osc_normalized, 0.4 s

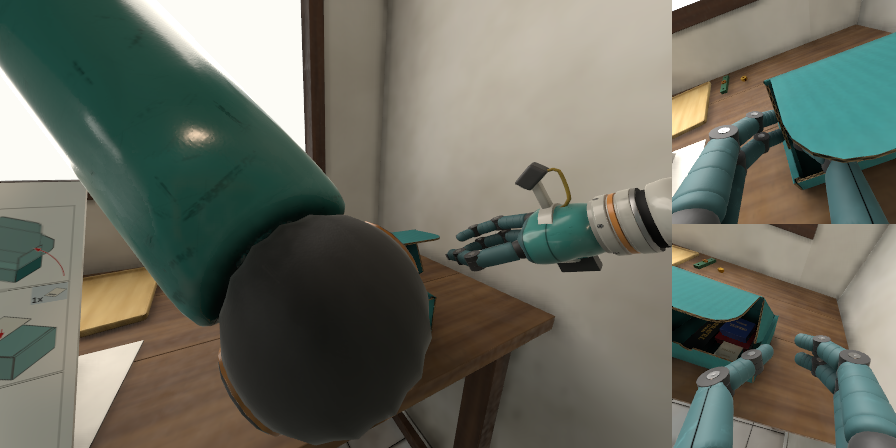R 516 -228 160, 81 39 -44, 53 -80 28, 23, tips 0 -21 146, 12 20 146, -12 19 146. L 479 36 123, 87 19 -45, 6 -96 -29, 0, tips 0 8 145, 12 -12 147, -12 -5 145. Base. Head -4 14. Camera 200 -7 281, 97 -7 -24, -7 -100 0

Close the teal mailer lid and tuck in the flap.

[-0.032, 0.252, 0.354, -0.207, -0.003, 0.137, 0.28, 0.000, -0.067, 0.000, 0.000, 0.067, 0.001, 0.000, 0.067, 0.007, 0.000, 0.000, 0.000, 0.000, 0.000, 0.000, 1.00, 0.000, 0.000, 0.000, 0.000, 0.000, 0.000, 0.000, 0.000, 0.000, 0.000, 0.000, 0.000, 0.000, 0.000]
